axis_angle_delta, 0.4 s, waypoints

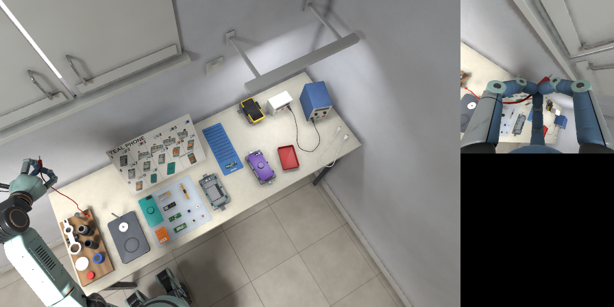R 502 -109 639, 74 -37 -56, -14 -90 41, 4, tips 0 -8 133, 9 5 130, -10 7 132. Base. Camera -134 -368 1596, 29 -24 -92, -62 -79 1

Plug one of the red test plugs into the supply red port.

gripper: 0.0; thumb: 0.0 0.2 -0.2; index: 0.0 0.0 0.0; middle: 0.3 -0.3 -0.3
